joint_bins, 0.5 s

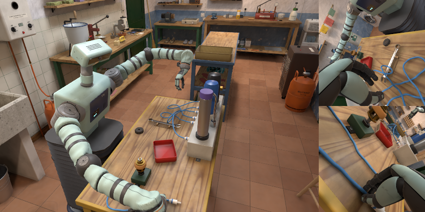R joints 71 55 -38 34 143 -115 -67, 606 -402 874, 12 1 -99, -4 100 0, 5, tips 13 28 105, 20 46 106, 5 46 106. L joints 106 87 -87 81 -68 103 50, 509 327 1062, 19 -8 -98, 35 94 0, 22, tips 13 -22 104, 20 -57 105, 5 -57 105. Torso joints 192. Base. Camera 772 -902 1662, -27 82 -50, 95 31 -2

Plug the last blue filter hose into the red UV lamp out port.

128 128 128 128 128 128 128 0 130 143 122 126 121 125 128 121 125 128 128 128 128 128 128 128 69 128 128 128 128 128 128 128 128 128 128 128 128 128
